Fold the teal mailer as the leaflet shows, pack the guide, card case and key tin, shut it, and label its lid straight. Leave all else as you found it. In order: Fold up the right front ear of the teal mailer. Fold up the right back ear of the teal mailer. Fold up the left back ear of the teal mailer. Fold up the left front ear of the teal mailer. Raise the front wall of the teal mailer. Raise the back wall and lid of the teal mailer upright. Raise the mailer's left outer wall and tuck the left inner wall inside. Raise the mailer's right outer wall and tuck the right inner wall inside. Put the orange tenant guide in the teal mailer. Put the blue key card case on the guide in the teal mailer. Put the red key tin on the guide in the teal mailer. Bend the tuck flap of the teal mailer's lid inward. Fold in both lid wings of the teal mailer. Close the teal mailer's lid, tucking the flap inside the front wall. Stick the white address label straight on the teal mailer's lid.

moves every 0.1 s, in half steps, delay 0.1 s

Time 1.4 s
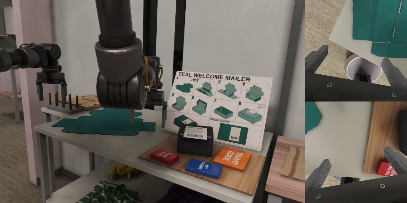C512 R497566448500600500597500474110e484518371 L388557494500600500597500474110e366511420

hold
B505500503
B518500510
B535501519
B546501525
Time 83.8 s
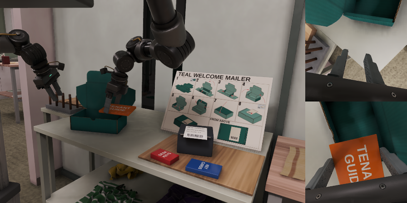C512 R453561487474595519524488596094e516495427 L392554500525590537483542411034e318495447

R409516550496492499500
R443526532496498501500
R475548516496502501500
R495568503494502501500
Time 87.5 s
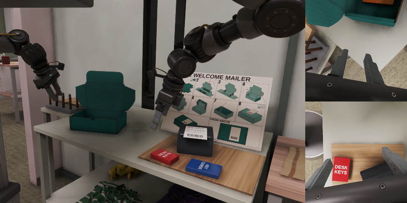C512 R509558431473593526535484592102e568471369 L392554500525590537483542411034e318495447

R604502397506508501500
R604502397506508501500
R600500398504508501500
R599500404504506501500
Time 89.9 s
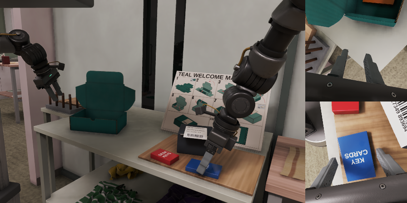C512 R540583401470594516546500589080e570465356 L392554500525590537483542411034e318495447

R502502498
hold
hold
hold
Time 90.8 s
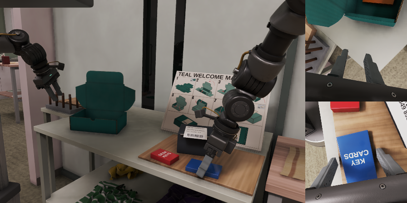C512 R540583400470594516546500589080e570465356 L392554500525590537483542411034e318495447

R500500500500500500496
hold
hold
R500500500500500500496
hold
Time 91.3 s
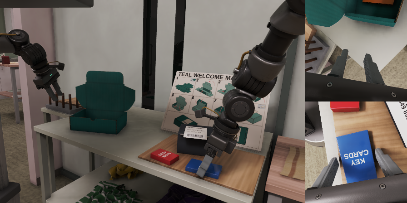C512 R540583400470594516546500589072e570465356 L392554500525590537483542411034e318495447

R500498500500500500496
hold
R500500500500500500496
hold
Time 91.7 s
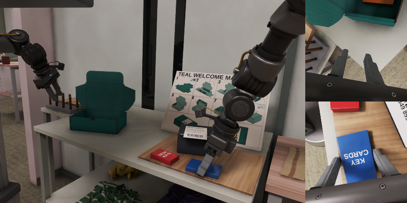C512 R540583400470594516546500589064e570465356 L392554500525590537483542411034e318495447

R498500500500500500496
hold
R500500500500500500496
hold
hold
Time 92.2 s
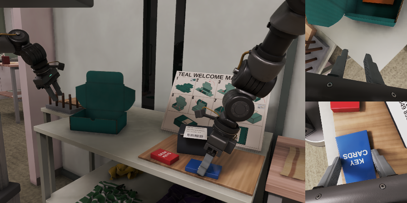C512 R540583400470594516546500589062e570465356 L392554500525590537483542411034e318495447

R500478500502500500500
R500440500504500499500
R500398500515500497500
R498368502529500495500
R476376518531498496500
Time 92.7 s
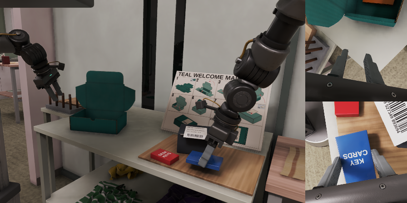C512 R540574400471594519546496589062e573456354 L393554500525590537483542411034e318495447

R442414550523496496500
R410460581511492498500
R397490597502490500500
R394502600498490500500
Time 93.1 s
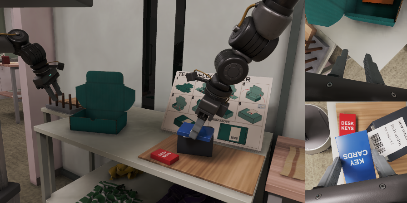C512 R531556408473591533543481588062e576444354 L392554500525589537483542411034e318495447

R392506598498490500500
R388506597498490500500e457626581
R390506598496492499500
R390506600496492497500
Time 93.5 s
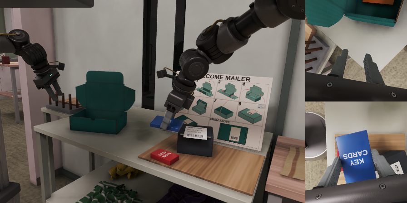C512 R510557427471591530537482591062e569468363 L393554500524590537483542411034e318495447

R390506600496490497500
R390506598496490499500
R392504598496490499500
R391506596496490499500
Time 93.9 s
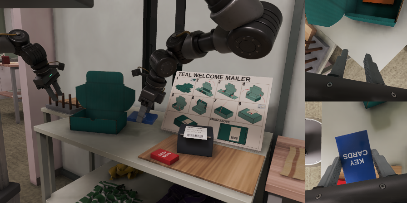C512 R487558449470592526531484594062e552490393 L392554500525590537483542411034e318496447

R390506598498490498500
R391506596498492498500
R390504598498492498500
R393504596496492499500
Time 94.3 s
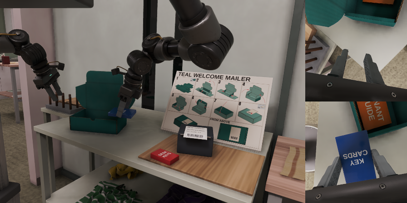C512 R468559466469593522525485596062e537495410 L392554500525590537483542411034e318496447

R390504598496490499500
R392508592496492499500
R391514586496494499500
R400518569496498501500
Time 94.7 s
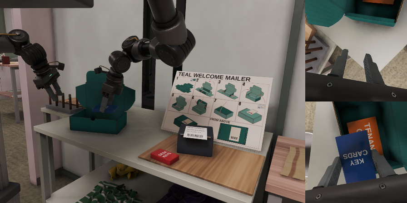C512 R447560484469593518519488597062e514493430 L392554500525590537483542411034e318496447

R419516552
R445534533496500501500
R477566514494500501500
R495588503491500502500
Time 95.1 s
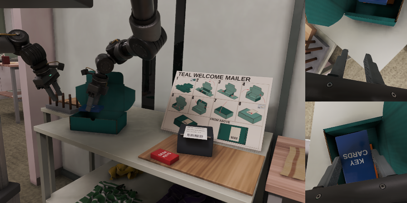C512 R431565496468594514518491598062e494489440 L392554500525590537483542411034e318496447

R502590498491502502500
R502568498
R502536498
hold
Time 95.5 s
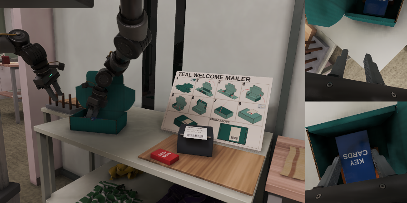C512 R430580496467594509518497598062e482489441 L392554500525590537483542411034e318496447

hold
hold
hold
hold
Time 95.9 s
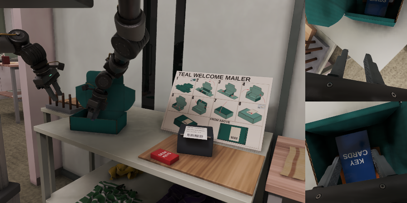C512 R430582496467594509519497598062e481489441 L392554500525590537483542411034e318496447

R500500500500500500510
R500500500500500500508
hold
hold
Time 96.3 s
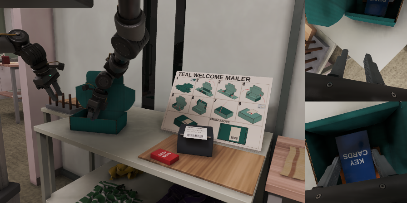C512 R430582496467594509519497598070e481489441 L392554500525590537483542411034e318496447

R500480500
R500444500504500499500
R514410492506502499500
R537394478506504499500
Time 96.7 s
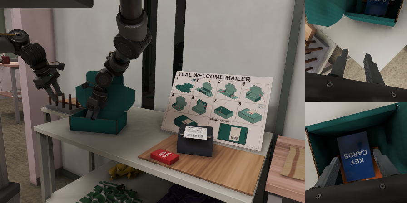C512 R430577496467594510519496598070e485490441 L392554500525590537483542411034e318496447

R566404461506508499500e615506472
R591424446506512499500
R605454426504514499500
R608480408502516500500
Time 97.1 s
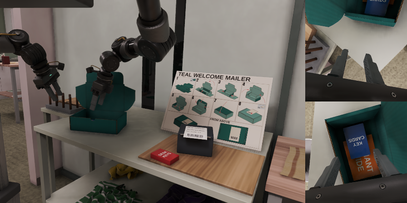C512 R440559490469594516523491597070e506491436 L392554500525590537483542411034e318495447

R602496397502516500500e624510413
R600504390502516500500e623500407
R596504390504516501500e614494399
R596504388502516500500
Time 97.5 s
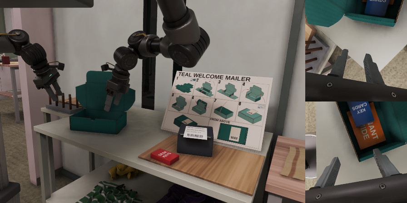C512 R460557472471593522533488593070e530494420 L392554500525590537483542411034e318495447

R596502390502516500500
R597502392504516501500e589482362
R597504392504516501500e584472353
R598504390504516501500
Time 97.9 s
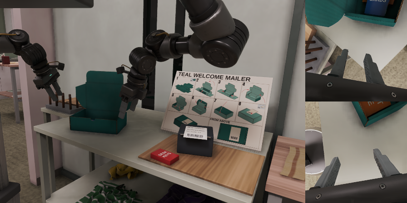C512 R479557450474593527544486589070e549492396 L392554500525590537483542411034e318496447

R597502392504516501500
R595502393504516501500
R595502393504516499500
R593502395504516499500
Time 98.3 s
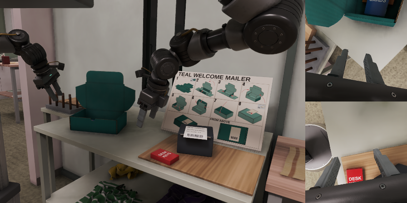C512 R498558429477592532553484583070e563480368 L392554500525590537483542411034e318496447

R586502406504516499500
R573502422504514501500
R548502450504508501500
R525500476502504500500
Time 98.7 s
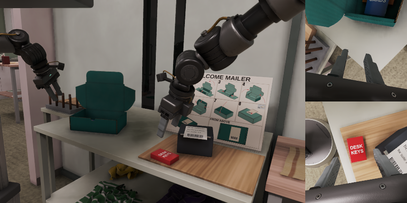C512 R514558411481591536561482577070e571460351 L392554500525589537483542411034e318496447

hold
hold
hold
hold
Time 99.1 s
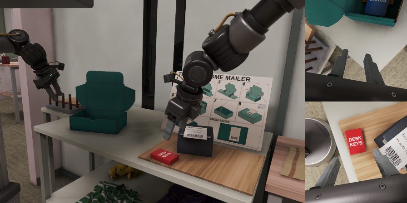C512 R517558408481591538562482576070e572456350 L392554500525590537483542411034e318496447

hold
R498502500
hold
hold
hold
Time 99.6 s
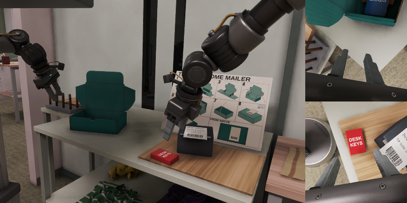C512 R517558408481591538562482576070e572457350 L392554500525590537483542411034e318496447

R487528518489500502500
R475558536477500504500
R468586553471502505500
R473592550471502505500
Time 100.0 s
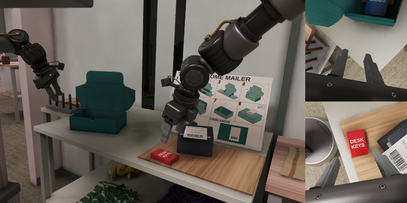C512 R515563410480593532563487577070e570464352 L392554500525589537483542411034e318496447

R477588534479500504500
R489572516
R496546501
R500518498
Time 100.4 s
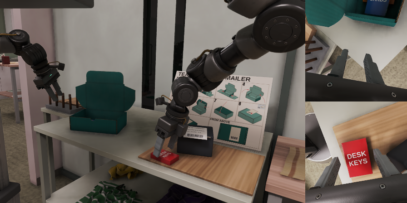C512 R510580418477596518563500578070e561483362 L392554501525590537483542411034e318496447

hold
hold
hold
hold
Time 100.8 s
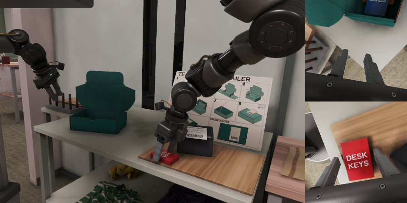C512 R511582418477596519563500578070e560484362 L392554500525590537483542411034e318496447

R500500498500500500496
hold
hold
R500500500500500500496
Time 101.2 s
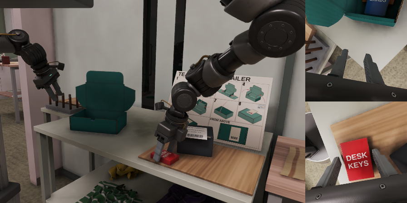C512 R511582418477596519563500578066e560484362 L392554500525590537483542411034e318496447

hold
R500500500500500500496
hold
R500500500500500500496
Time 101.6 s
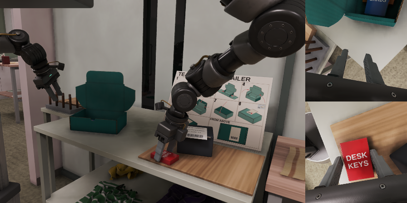C512 R511582418477596519563500578058e560484362 L392554500525590537483542411034e318496447

hold
R500498500500500500496
hold
R500500500500500500496
R500494500
R498458500504500499500
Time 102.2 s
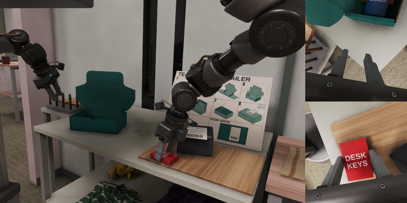C512 R511582418477596518563500578052e560484362 L392554500525590537483542411034e318496447

R500416502511500498500
R495378507525500495500
R487368518536498494500 L502496500
R458404553527490495500e512480512 L511476504490502490500
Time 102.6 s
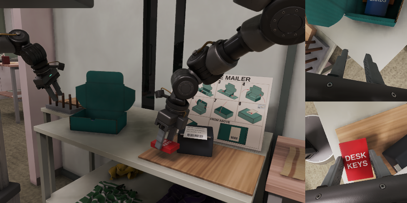C512 R510566419480594528563490577052e567472357 L392554500525590537483542411034e318496447

R432454591511480496500 L523452508479504480500
R412494624499474496500 L528438515471506472500e504456545
R411508630494472497500 L529438518469508472500e496442552
R409510628494472497500 L528436515469508472500e492432555
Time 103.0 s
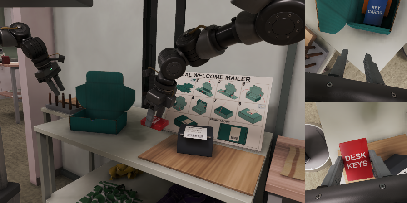C512 R500557432479592534554482582052e563480369 L396546501535590527485534407034e319492452

R410508622495472495500 L529432509469508470500e495432552
R411506618495472495500 L529428509469506470500e498438546
R413506618495472495500 L528428511471506472500e505442542
R413508620494472497500 L530430514471506472500e509444540
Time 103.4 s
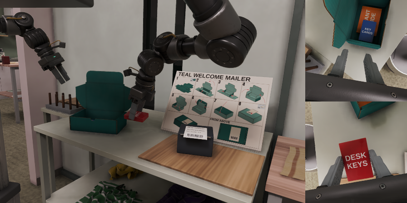C512 R483559457475593526537484592052e547492399 L402533504553585507485517403034e318479462

R411508620494474497500 L531434518471506472500e515444539
R405514609494480497500 L539446530476506477500e533448541
R399516593494488499500 L549458542483504483500e553450544
R410518567494494499500 L562482550e577460545
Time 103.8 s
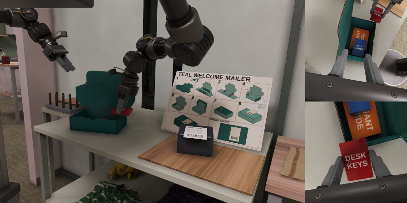C512 R465561480473595517520488597052e526492424 L408521508566574490483501401034e321468470

R430522546 L568504551
R461548523496500501500 L570532531
R486576510494502501500 L563548510
R500586500494502501500 L552548495
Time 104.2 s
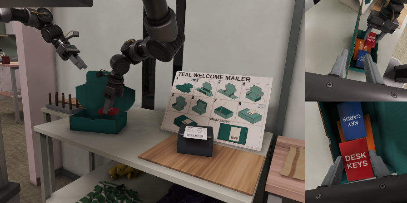C512 R451568490473595512517492598052e507491435 L422522517569571486482498402034e340464477

R503576496496500501500 L536538492
R503546496 L519520495
R500520498
hold
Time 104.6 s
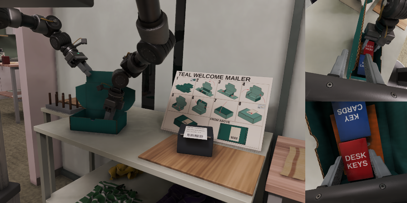C512 R451581490472596509517496598052e502493435 L428529516569571486482498402034e345466477

hold
hold
R502500500500502500510 L500500500500500500466
R500500500500502500508
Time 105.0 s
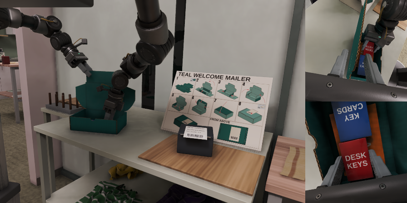C512 R451581490472596510518495598052e502493435 L428528516569571486482499402034e345466477

hold
hold
hold
hold
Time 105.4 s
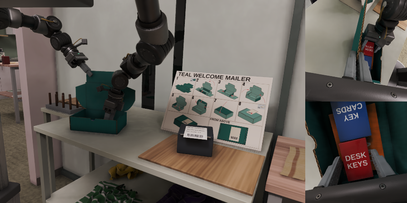C512 R451581490472596510518495598060e502493435 L428529516569571486482498402003e345466477

R500478498
R500438500502500498500
R515406497511496504500
R541396489526494515500
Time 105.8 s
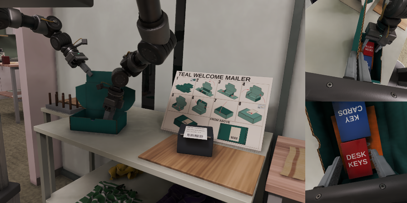C512 R450576490472596510519495598060e504493435 L428529516569571486482499402002e345466477

R573410477538490527500 L499500496506500499500
R597424471550486540500 L496500489515500497500
R614434476545486543500 L495502481534500494500
R627436493531488542500 L493504472555500490500
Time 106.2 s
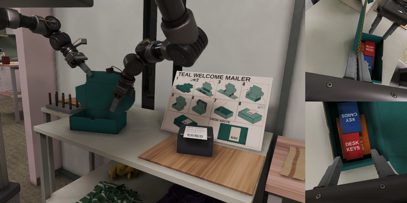C512 R462559487458586528515476596060e529494419 L428529515569571489482503402002e342468476

R615438529510492536500 L492508468574500487500
R591452572491496527500 L491512470586500483500
R560464596479498516500 L494516477593500483500
R532476593476498508500 L495518483595498483500
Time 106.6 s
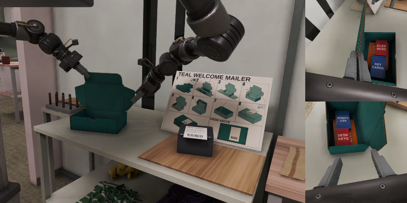C512 R483548491437570534517469594060e545487410 L427530509575564518483545412002e323481463

R516486566483500503500 L497520485593498481500
R507494530 L497522485595498481500e491582403
L498522487597498481500
R503498496500500500500 L499524492597498481500
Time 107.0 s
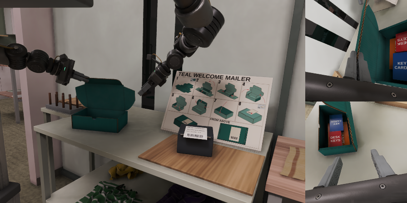C512 R488544505434571526517481597060e538478428 L426533507581534548491588454002e315497444

L500524498595498481500
L499526504593498483500
L499524506586498483500
R500502502 L501520506578498486500
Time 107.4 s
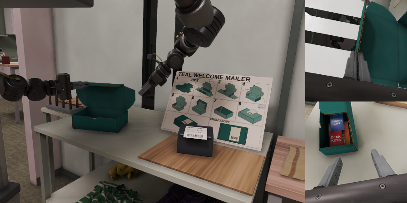C512 R488544504434571526517481597060e538478427 L426538506582490556503599514002e327509433

R500500500 L502514500552498491500
L501500494508498499500
L498488491462498505500e414490490
L494480487433500510500
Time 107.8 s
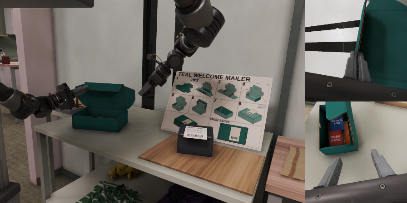C512 R488544504434571525517481597060e538478428 L426541506580467550508588546002e345514431

L495478481418502513500
L497476481408504514500
L501474486404504515500
L501474492412502514500
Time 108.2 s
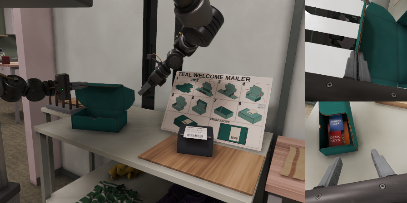C512 R488544504434571526517481597060e538478428 L425537504581508558498599490002e318505434

L501480494429502511500
L498488498458500507500
L496496499481500503500
hold
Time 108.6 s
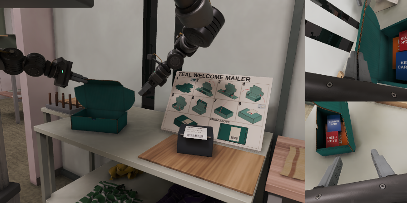C512 R488544504434571526517481597060e538478428 L426533503580535549491587452002e314498441

L498500500
hold
R500500500500500500474 L500500500500500500533
hold
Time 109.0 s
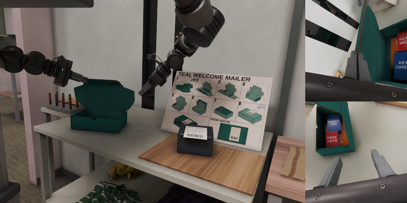C512 R488544504434571526517481597060e538478428 L426533503580536548491586451002e314498441

L498500500
hold
hold
hold
